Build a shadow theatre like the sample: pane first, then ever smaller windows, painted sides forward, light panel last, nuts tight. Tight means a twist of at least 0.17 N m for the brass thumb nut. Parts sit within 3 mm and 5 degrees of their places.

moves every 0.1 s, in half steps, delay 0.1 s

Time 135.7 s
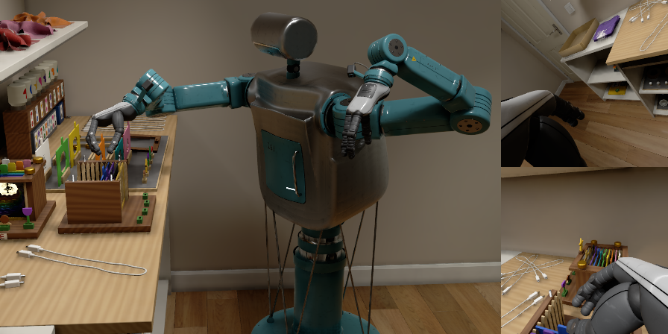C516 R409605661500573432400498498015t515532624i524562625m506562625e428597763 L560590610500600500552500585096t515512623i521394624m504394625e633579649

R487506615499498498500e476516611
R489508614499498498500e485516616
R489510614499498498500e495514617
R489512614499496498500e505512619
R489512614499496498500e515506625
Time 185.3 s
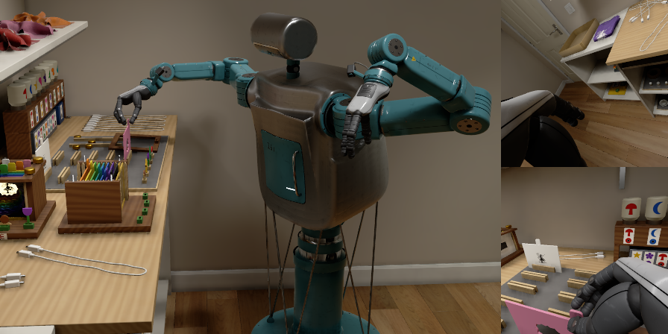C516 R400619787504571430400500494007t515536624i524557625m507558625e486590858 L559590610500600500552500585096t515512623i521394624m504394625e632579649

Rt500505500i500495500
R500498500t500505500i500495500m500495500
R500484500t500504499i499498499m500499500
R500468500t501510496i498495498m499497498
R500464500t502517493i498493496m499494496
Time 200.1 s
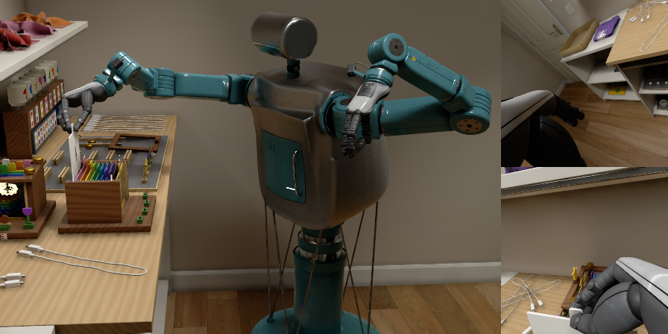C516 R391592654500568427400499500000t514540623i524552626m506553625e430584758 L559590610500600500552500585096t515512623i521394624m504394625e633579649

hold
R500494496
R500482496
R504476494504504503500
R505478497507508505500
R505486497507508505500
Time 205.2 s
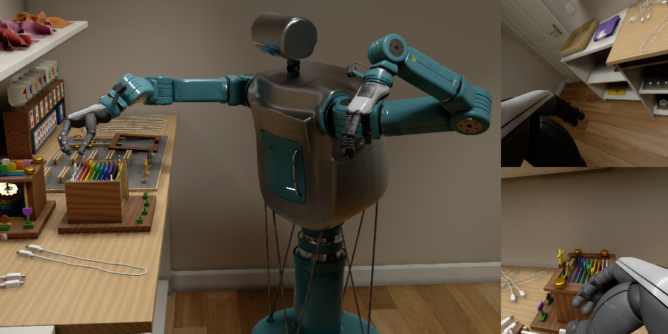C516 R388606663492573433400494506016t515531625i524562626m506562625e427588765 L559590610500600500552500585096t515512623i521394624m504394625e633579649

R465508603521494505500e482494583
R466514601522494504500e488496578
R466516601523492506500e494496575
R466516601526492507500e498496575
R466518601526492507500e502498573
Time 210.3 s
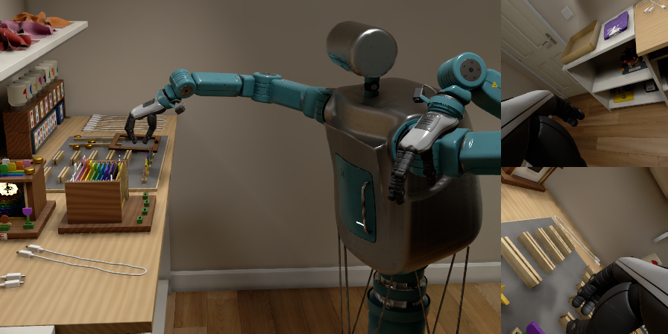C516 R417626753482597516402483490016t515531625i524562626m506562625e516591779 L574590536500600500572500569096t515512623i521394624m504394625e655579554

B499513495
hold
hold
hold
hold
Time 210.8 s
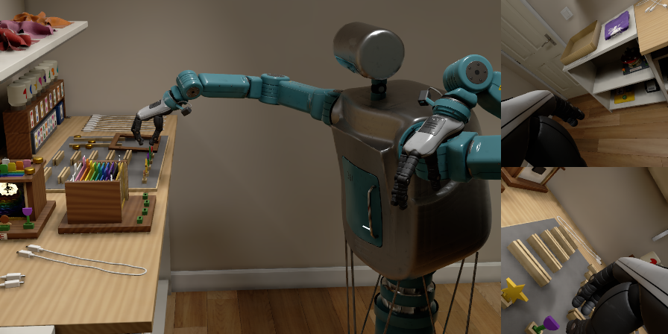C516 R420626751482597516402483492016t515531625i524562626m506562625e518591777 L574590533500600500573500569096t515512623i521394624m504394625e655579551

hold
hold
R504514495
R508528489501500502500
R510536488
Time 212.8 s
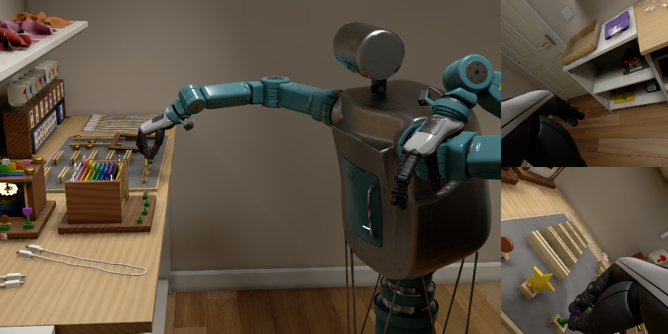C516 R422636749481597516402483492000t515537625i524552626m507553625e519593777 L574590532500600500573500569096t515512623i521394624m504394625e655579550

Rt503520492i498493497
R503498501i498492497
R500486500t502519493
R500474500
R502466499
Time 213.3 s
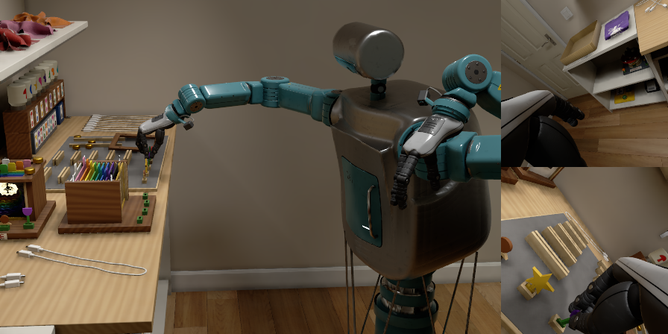C516 R422634749482597516402483492000t514538625i524551626m506553625e519593777 L574590532500600500573500569096t515512623i521394624m504394625e655579550

R502472499
R500486500500498500500t504519493i498495497m500494497
hold
hold
hold
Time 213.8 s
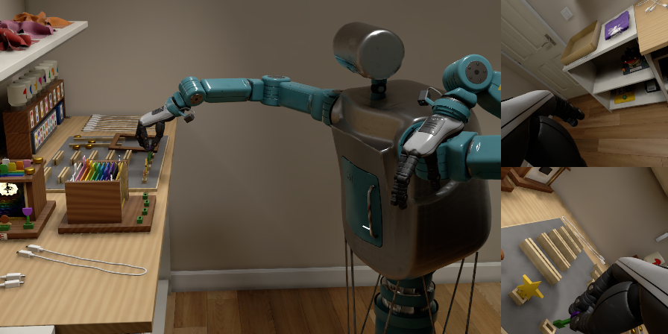C516 R422630749481597516402483491000t513538625i523550625m506554625e519592777 L574590532500600500573500569096t515512623i521394624m504394625e655579550

R514494479501500502500
R531488455503500505500
R540486425507500510500
R540488403512498514500
R531490390515496520500e466496473
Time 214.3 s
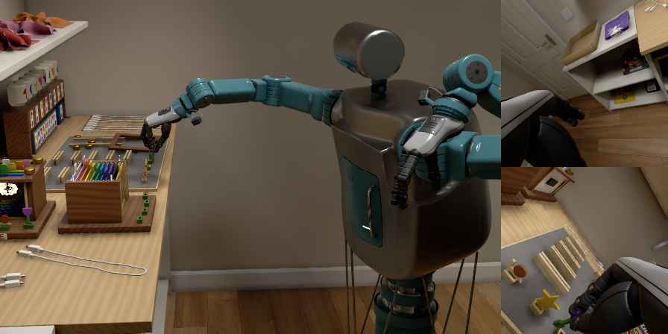C516 R429628734475594521403476489000t513538625i523550625m506554625e519592777 L574590532500600500573500569096t515512623i521394624m504394625e655579550

R522490385515496521500e448496455
R519492384518498522500t506519493i499496498e439498443
R517494384518498522500e434502428
R517492384519496524500e434502419
R515496384519496524500e435504403
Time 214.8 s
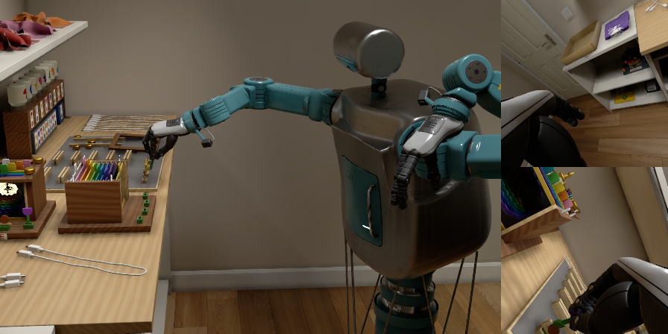C516 R433625701453580536412458480000t514538625i523550625m506554625e502592761 L574590532500600500573500569096t515512623i521394624m504394625e655579550

R512498384518496522500e441506398
R514500387515496521500e451508391
R515512398515498520500e461514394
R511524411514498518500e473518408
R507534444e486520442
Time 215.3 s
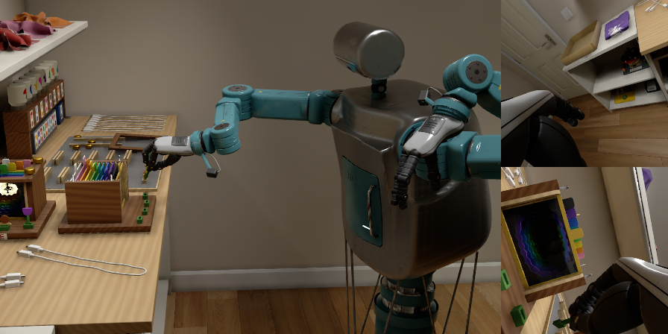C516 R435626676440566545420447472000t514538625i523550625m506554625e489595734 L574590532500600500573500569096t515512623i521394624m504394625e655579550

R504534478502498504500e495518473
R501520497
R498508501500500500500
hold
hold
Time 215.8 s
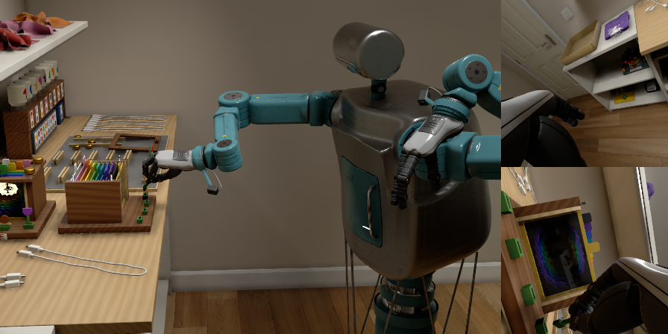C516 R435631673439565545421446471000t514538625i523550625m506554625e489597730 L574590532500600500573500569096t515512623i521394624m504394625e655579550

hold
hold
Rt506520493
R501500502
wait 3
R500506500498500501500
R502510499497502504500
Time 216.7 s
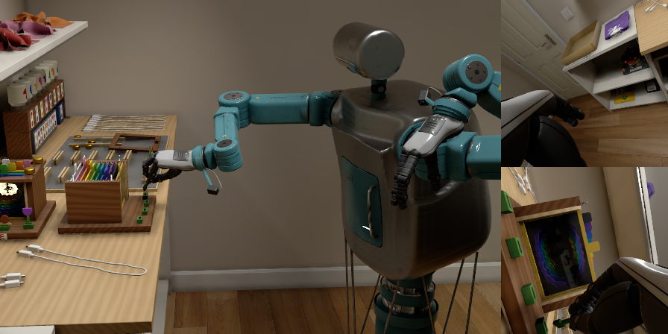C516 R435631673439565545421445471000t514538625i523550626m506554625e489598730 L574590532500600500573500569096t515512623i521394624m504394625e655579550

R502510499
R504506498
R504504500
R504504500
R504504500
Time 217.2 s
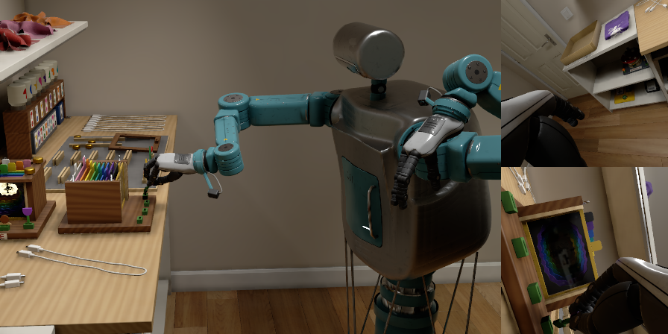C516 R436633673438564545422444472000t514538625i523550626m506554625e489599730 L574590532500600500573500569096t515512623i521394624m504394625e655579550

R504504500499500498500t507520492i499496498
R500502500501502493500
R495500498502506486500
R487498496503508476500
R480496492506510468500
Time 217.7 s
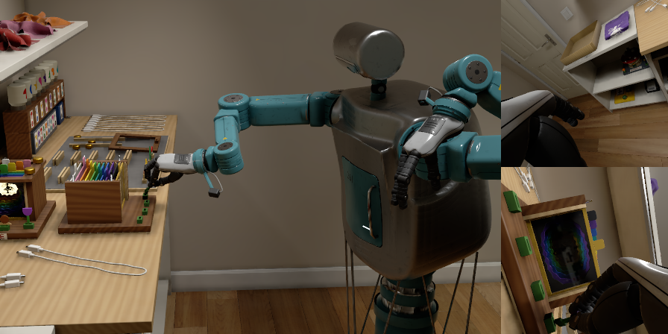C516 R436633673444568547417450474000t515539625i524551626m506554625e488598728 L574590532500600500573500569096t515512623i521394624m504394625e655579550

R480494492507512465500
R478496493506512463500
R479498495501510466500e497480472
R481498498495508469500
R485496506485506474500
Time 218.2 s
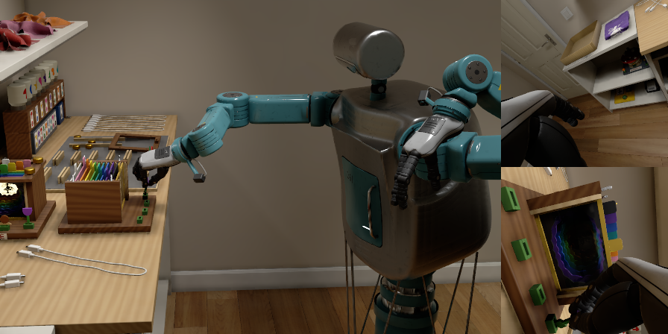C516 R431633672476581553403483483000t515539625i524551626m506554625e487594721 L574590532500600500573500569096t515512623i521394624m504394625e655579550

R488496511477504481500
R493498517471504488500
R496500518470504495500
R498502517472504499500
R497504513479502498500
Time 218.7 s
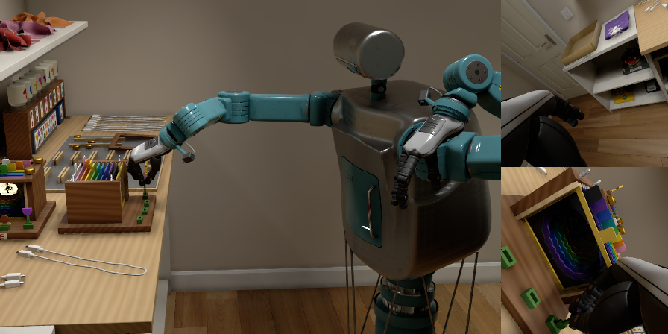C516 R430632674486594532401489490000t515539625i524552626m506554624e489595729 L574590532500600500573500569096t515512623i521394624m504394625e655579550

R497506508488502499500
hold
R499508503500500500500
hold
R499506503
R501498502501500502500
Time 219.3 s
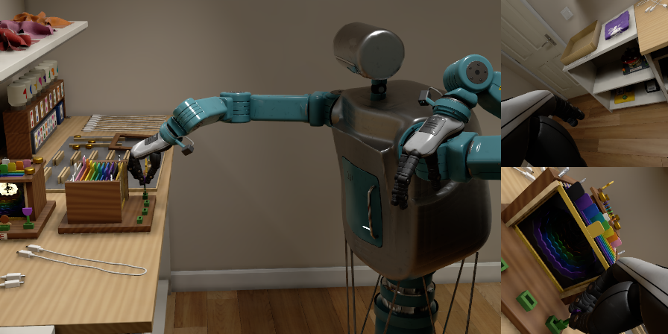C516 R430632675487595527401489491000t515539625i524552626m506554624e489596732 L574590532500600500573500569096t515512623i521394624m504394625e655579550

R503490501501500506500
R508490498502498517500
R514496497505496527500
R517502498506496533500
R516504496507496535500
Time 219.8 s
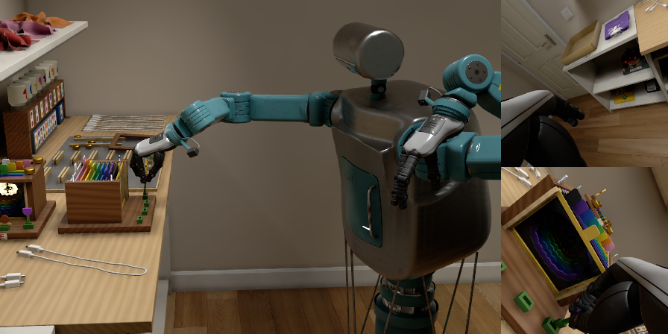C516 R432630675470591529405472488000t515539625i524552626m506554625e490597734 L574590532500600500573500569096t515512623i521394624m504394625e655579550

R518506495507496535500e503508505
R516504496507496535500
R514504497505496531500
R514506497506496529500
R510504497504498521500t504520492i498494497m499495498
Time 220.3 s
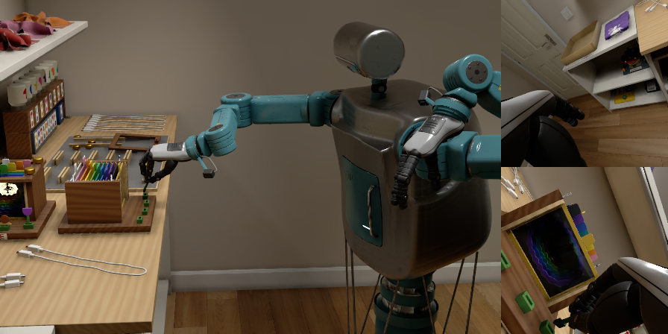C516 R435631674445577532416448483000t516539625i524552626m506554625e490600735 L574590532500600500573500569096t515512623i521394624m504394625e655579550

R508502498503498514500
hold
hold
hold
R497502499502504499500
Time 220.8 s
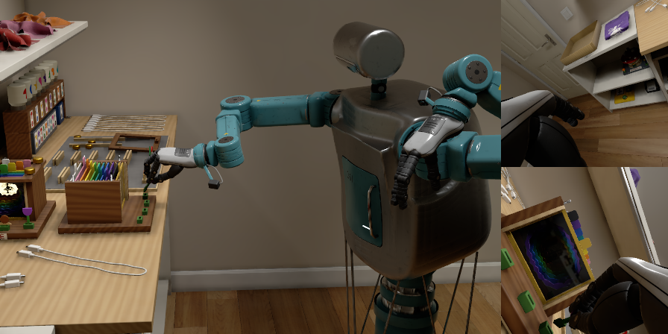C516 R436631674438571533422441481000t515539625i524552626m506555625e490601735 L574590532500600500573500569096t515512623i521394624m504394625e655579550

R497504499503508501500
R499506498504508500500
R499506498504506498500
R500504500502504499500
R503504501
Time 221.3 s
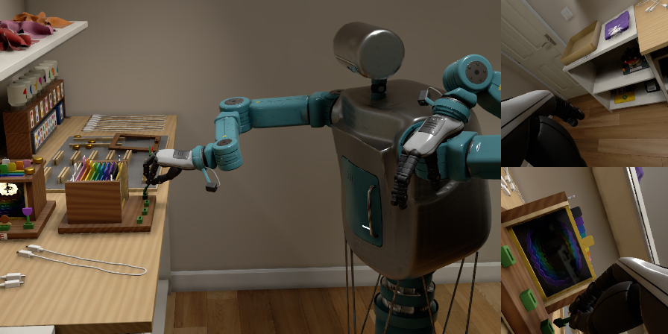C516 R435632674441571538420442484000t515539625i524552626m506555625e490602732 L574590532500600500573500569096t515512623i521394624m504394625e655579550

R504504500
R504504500
R504504500
R504504500
R500502500501502493500
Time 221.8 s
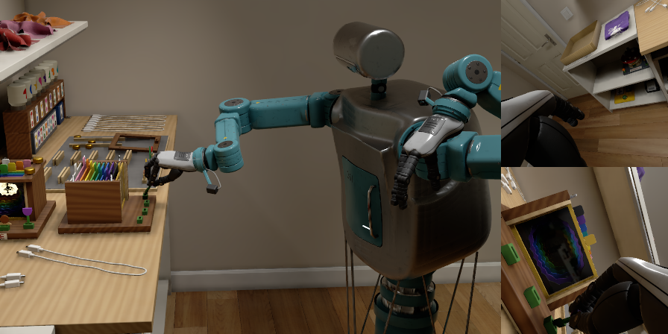C516 R436633674441571539420442484000t515539625i524552626m506555625e490603732 L574590532500600500573500569096t515512623i521394624m504394625e655579550

R494500496503506485500
R486496494505508475500e494480479
R481494494506510468500
R480494492505512466500
R478496493505512466500
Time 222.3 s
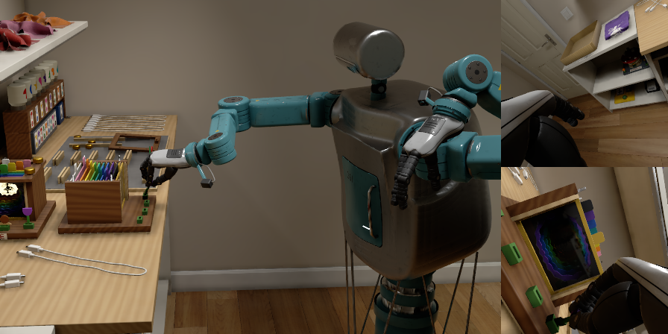C516 R434633673462580545408462489000t515539625i524552626m506555625e488599726 L574590532500600500573500569096t515512623i521394624m504394625e655579550

R479498495501510466500
R481498498495508469500t503520493
R485496506486506473500
R488496511477504481500
R492496515469504489500
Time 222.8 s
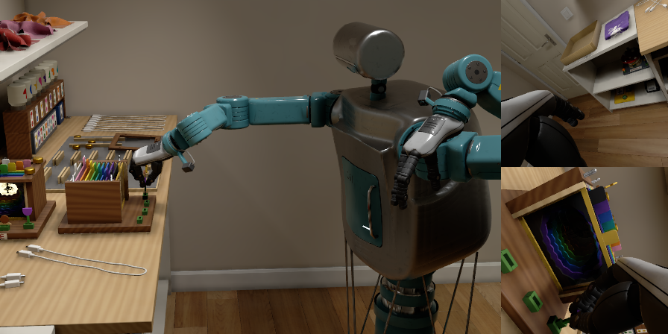C516 R430632673487591539401487498000t514539625i523552626m506555625e488597723 L574590532500600500573500569096t515512623i521394624m504394625e655579550

R496498518469504496500
R498502517474504498500
R497504513481502498500e505502531
R498502505488502499500
hold
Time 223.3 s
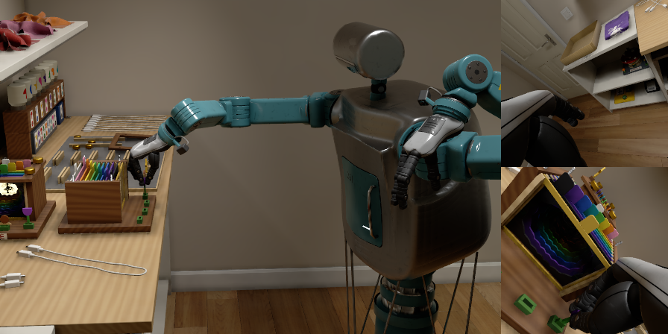C516 R430633676491597521401490502000t514539625i523552626m506555625e489598732 L574590532500600500573500569096t515512623i521394624m504394625e655579550

hold
R502500499502502504500
R504500500503504505500
R504502498502504508500
R504502498502504508500
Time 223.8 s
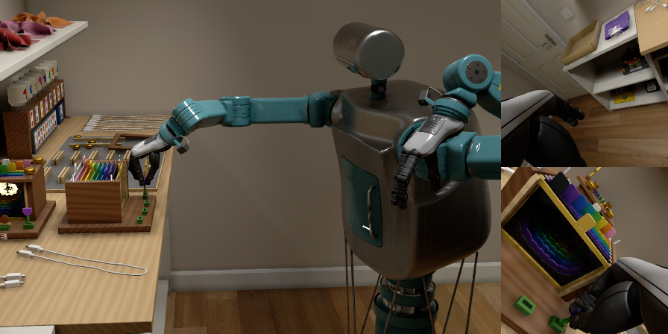C516 R430633676489597521401487505000t514539625i523552626m506555625e489599732 L574590532500600500573500569096t515512623i521394624m504394625e655579550

R502502499501502506500
R503502501500500504500
R501502502500500504500
R500502500500500504500
R500502500500500504500
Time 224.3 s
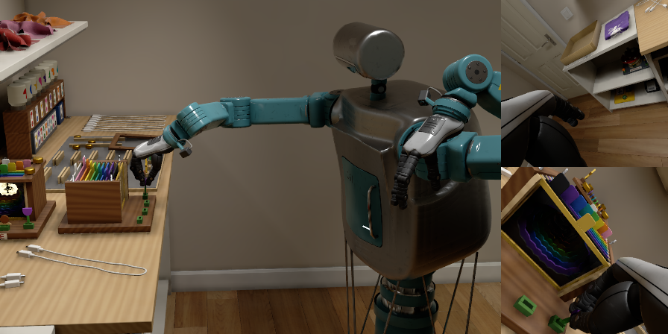C516 R430633676484596521402482506000t514539625i523552626m506555625e489600732 L574590532500600500573500569096t515512623i521394624m504394625e655579550

R500502500500500504500
R500502500500500504500
R500502500498500505500
R500502500498500505500
R501502502500500504500
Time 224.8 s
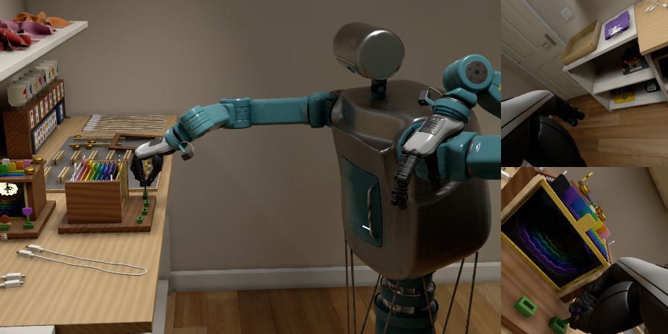C516 R431634676479596521403477506000t514539625i523552626m506555626e490600733 L574590532500600500573500569096t515512623i521394624m504394625e655579550

R500502500500500504500t504520492i499495498m500493497
R500502500500500504500t503515495i500498500m500495498
Rt501505499i500499500m500498500
Rt500499500i500501500m499500500
Rt500498500m500501499
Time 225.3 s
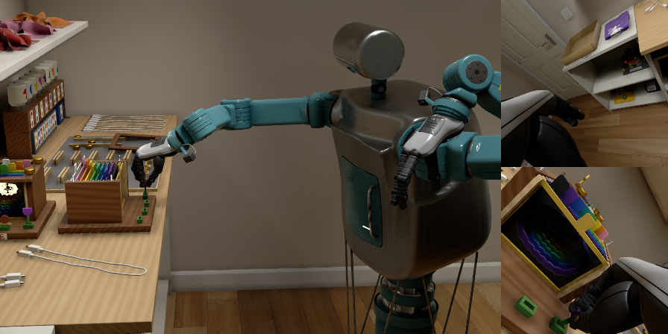C516 R431634676477595521403475506001t514539625i524553626m506556626e490601733 L574590532500600500573500569096t515512623i521394624m504394625e655579550

Ri500502500m500502499
Rt500499500i501507502m500503500
Rt501496499i501509500m500506500
Rt501495499i500511499m500504500
Rt501497500i500508500m500501500
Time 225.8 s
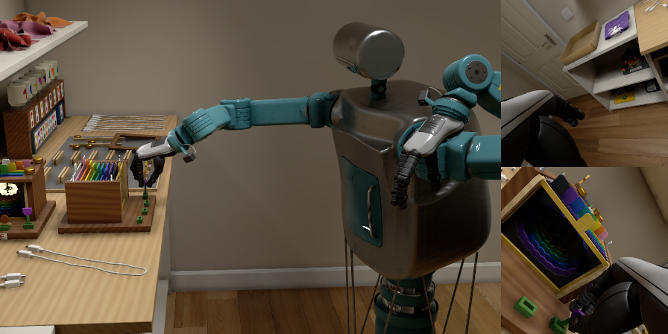C516 R431634676476595521403475506009t514535625i524557627m506560625e490601733 L574590532500600500573500569096t515512623i521394624m504394625e655579550

Rt501500500i500502499
hold
Ri500497499
hold
hold
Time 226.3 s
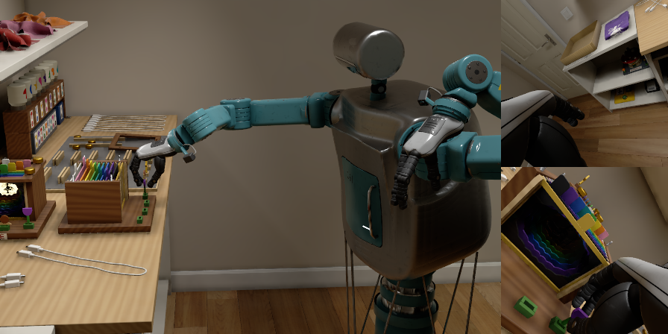C516 R431634676476595521403475506012t515534625i524560625m506560626e490601733 L574590532500600500573500569096t515512623i521394624m504394625e655579550

R503482501m501500500
R505466504t500498500i500502500m501502500
R504456525499498498500
R501462549499496494500
R491480579498492487500e521482572
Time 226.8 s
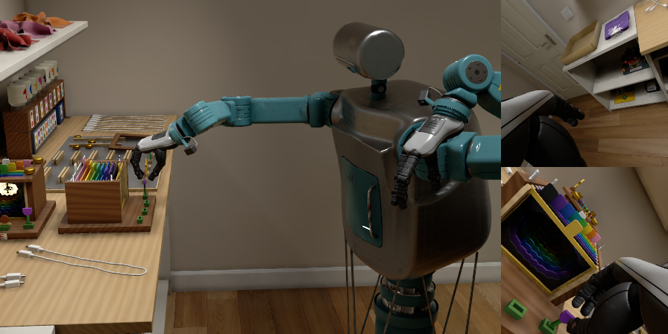C516 R431626681478595520403476505015t515532625i524562625m507562626e491598738 L574590532500600500573500569096t515512623i521394624m504394625e655579550

R480502598499490485500
R473518606499488485500
R473524604499488485500
R472524600500492487500
R473522588499494489500
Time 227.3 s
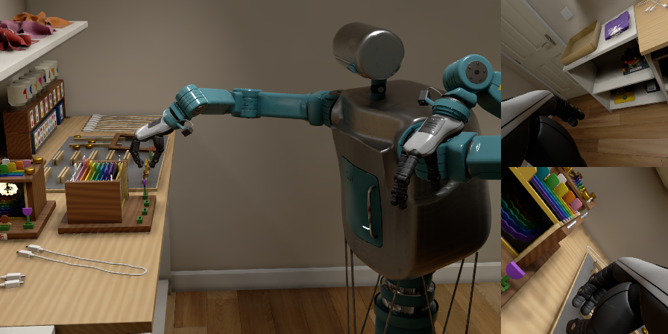C516 R427629705488598518401489496015t515532625i524562625m507562626e500597758 L574590532500600500573500569096t515512623i521394624m504394625e655579550

R479516565499496494500
R488510542
R495504521
R498502505500500500500
hold
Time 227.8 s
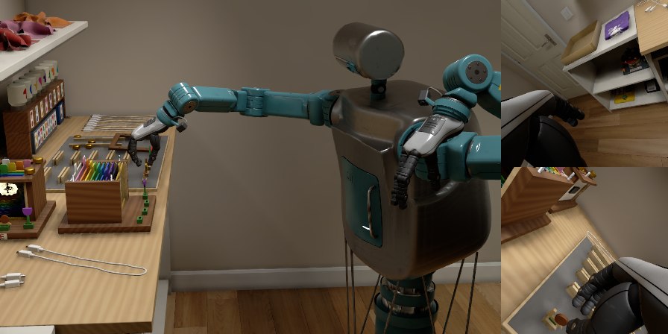C516 R423632718492598517400493493015t515532625i524562625m507562626e503598762 L574590532500600500573500569096t515512623i521394624m504394625e655579550

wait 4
R501500497
hold
hold
hold
R500518500500498500500e501496502
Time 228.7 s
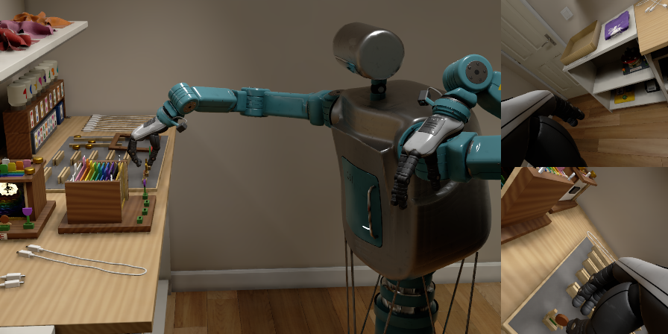C516 R424632717492598517400493493015t515532625i524562625m507562626e503598762 L574590532500600500573500569096t515512623i521394624m504394625e655579550

R500534500
R501538502
R503534501
R500520500
hold
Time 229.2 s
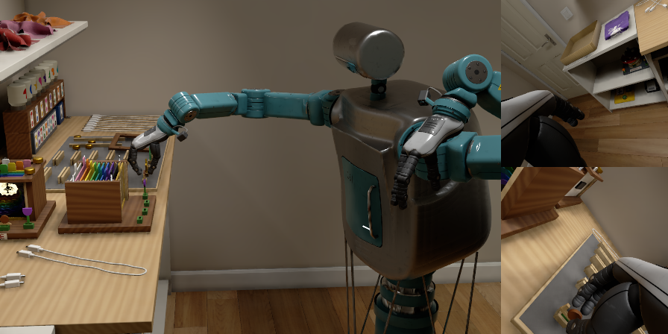C516 R424640717492598517401493493015t515532625i524562625m507562626e504600763 L574590532500600500573500569096t515512623i521394624m504394625e655579550

hold
Rt500504500i500497500m500496500
Rt500506500i500495500m500494500
Rt500506500i500495500
Rt500505500i500494500m500494500
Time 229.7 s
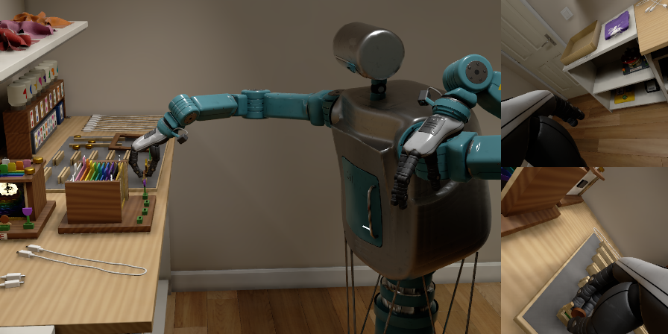C516 R424641717492598517401493493006t515536625i524558626m507557626e504600763 L574590532500600500573500569096t515512623i521394624m504394625e655579550

Rt500505500i500494500m500494500
Rt500505500i500494500m500494500
Rt500504498i499498499m499498498
Rt501510496i498496498m499496497
Rt502516493i498494496m499493495
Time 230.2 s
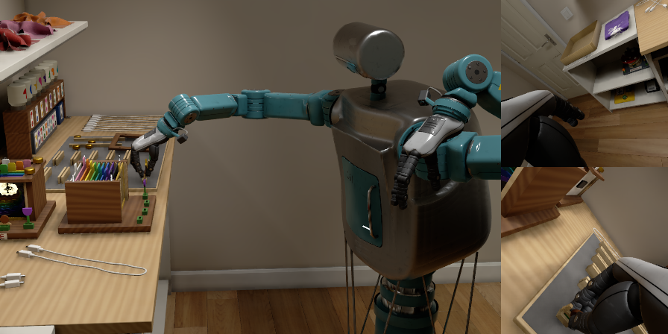C516 R424641717492598517401493493000t515539625i524554626m506554626e504600763 L574590532500600500573500569096t515512623i521394624m504394625e655579550

Rt502516494m499492496
R500498500i498492497m499491496
R500486500
R500474500
R502470499
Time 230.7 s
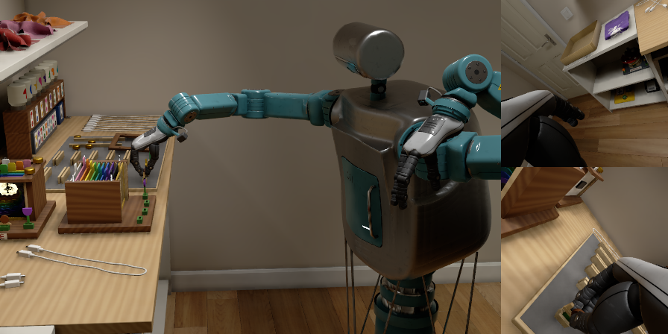C516 R424638717492598517401493493000t515540624i523554626m506554626e504599763 L574590532500600500573500569096t515512623i521394624m504394625e655579550

R502476499
R500486500
hold
hold
hold
R504492478501500502500
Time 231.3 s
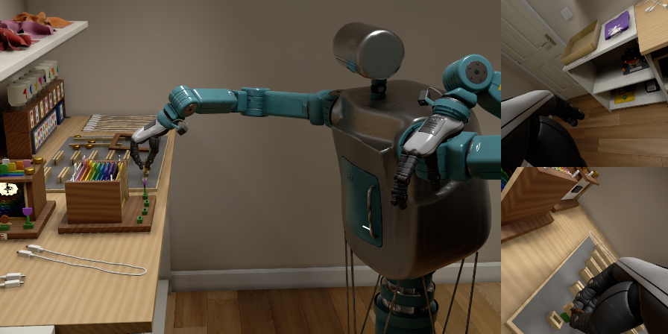C516 R424634717492598517401493493000t515540624i523554626m506554626e504598762 L574590532500600500573500569096t515512623i521394624m504394625e655579550

R512484453503498505500
R521474426506496512500
R526466410510494520500
R529464399514494527500e470494450
R529466399515492528500e468492442
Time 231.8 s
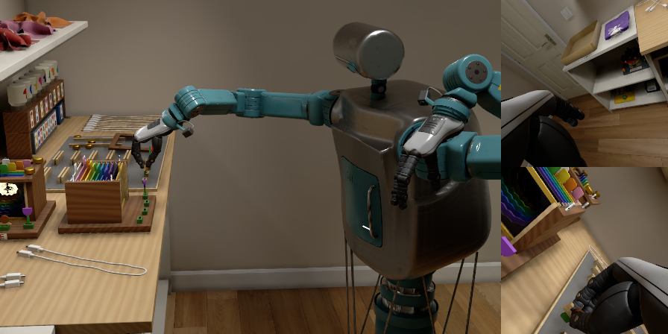C516 R427628701480595522402482489000t515540624i523554626m506554626e498597754 L574590532500600500573500569096t515512623i521394624m504394625e655579550

R529472399514492531500e469496435
R528478398515492533500e471502430
R530496397515492533500e472508420
R530516401516492530500t501515494m499492496
R525540417513492525500
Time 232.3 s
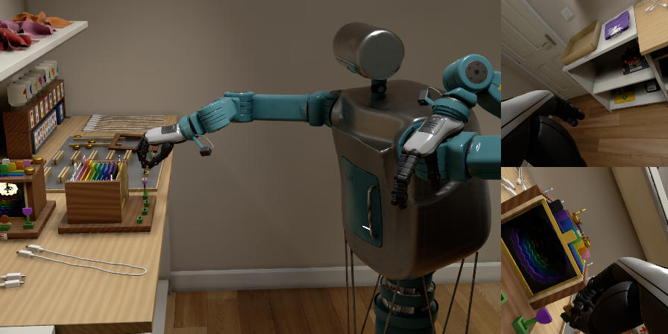C516 R434624671450580533414455476000t515540624i523554626m506554626e490599734 L574590532500600500573500569096t515512623i521394624m504394625e655579550

R517556437510494520500
R510552463505496511500
R504540487502498504500
R501520497
R500508500
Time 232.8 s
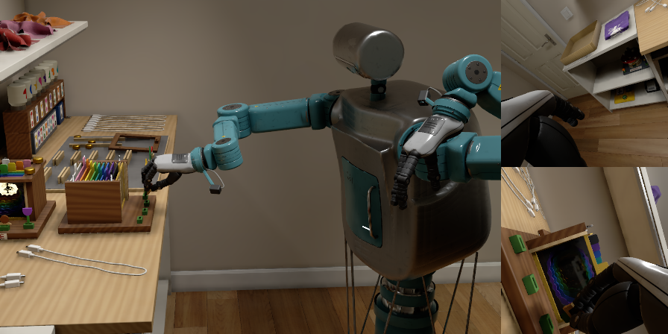C516 R436634662441573536419449471000t515540624i523554626m506554626e489606725 L574590532500600500573500569096t515512623i521394624m504394625e655579550

hold
hold
hold
hold
R498504501499500503500
R499508503498498505500
